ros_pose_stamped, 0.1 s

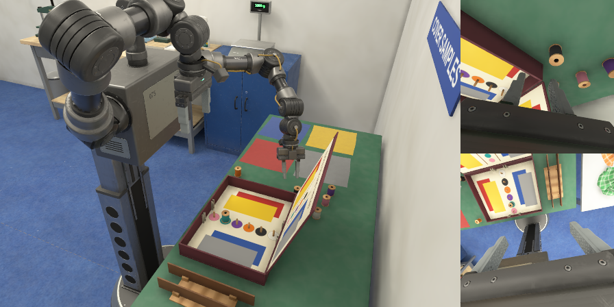R 343 -178 1363, 0 0 -100, 0 -100 0, 110. L 540 266 913, 19 -35 -92, 91 42 3, 42. Base. Camera 699 -841 1752, -30 77 -56, 93 37 0
right_pose: {position: {x: 0.3426, y: -0.1782, z: 1.3626}, orientation: {x: -1.000, y: 0.001, z: -0.002, w: 0.001}}
right_gripper: {position: 0.1100}
left_pose: {position: {x: 0.5396, y: 0.2660, z: 0.9128}, orientation: {x: 0.531, y: 0.822, z: -0.100, w: 0.178}}
left_gripper: {position: 0.0418}
base: {forward: 0.0000, left: 0.0000, turn_left: 0.000}

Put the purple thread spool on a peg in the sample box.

right_pose: {position: {x: 0.3428, y: -0.1782, z: 1.3624}, orientation: {x: -1.000, y: 0.001, z: -0.002, w: 0.002}}
left_pose: {position: {x: 0.5648, y: 0.2878, z: 0.9095}, orientation: {x: 0.468, y: 0.859, z: -0.089, w: 0.189}}
left_gripper: {position: 0.0448}
base: {forward: 0.0002, left: 0.0000, turn_left: 0.000}
